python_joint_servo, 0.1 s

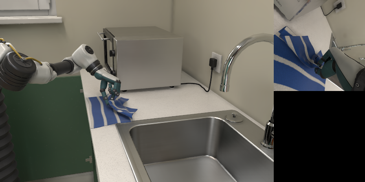R joints -16 54 105 8 -86 58, 316 -576 945, -31 -26 -91, 65 -76 0, 0, tips 14 29 124, 18 43 123, 6 45 63, -10 43 56, -22 42 51. Torso joints 444. Camera -503 -1185 1377, 80 48 -35, 51 -86 0
arm.servo_j([-0.271, 0.944, 1.838, 0.147, -1.497, 1.015])
arm.gripper.move(0.000)
arm.move_thumb(0.014, 0.029, 0.124)
arm.move_index(0.018, 0.043, 0.123)
arm.move_middle(0.006, 0.045, 0.063)
arm.move_ring(-0.010, 0.043, 0.056)
arm.move_little(-0.022, 0.042, 0.051)
torso.move(0.444)

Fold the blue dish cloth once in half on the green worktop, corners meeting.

arm.servo_j([-0.259, 0.933, 1.831, 0.140, -1.499, 1.003])
arm.move_thumb(0.016, 0.040, 0.121)
arm.move_index(0.020, 0.034, 0.119)
